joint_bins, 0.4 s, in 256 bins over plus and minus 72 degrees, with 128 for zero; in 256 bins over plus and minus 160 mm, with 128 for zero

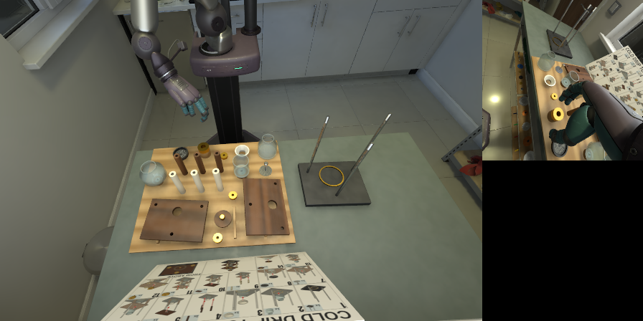R joints 63 22 35 126 41 38 -115, 387 -69 159, 0 0 -100, 63 78 -1, 58, tips 15 10 124, 24 83 126, 6 84 125, -10 40 66, -21 39 60. Torso joints 763. Base. Camera 955 91 662, -58 -2 -82, 4 100 -5

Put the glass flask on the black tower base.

102 135 134 122 122 120 142 155 128 128 128 128 128 128 128 128 128 128 128 128 128 128 128 128 128 128 128
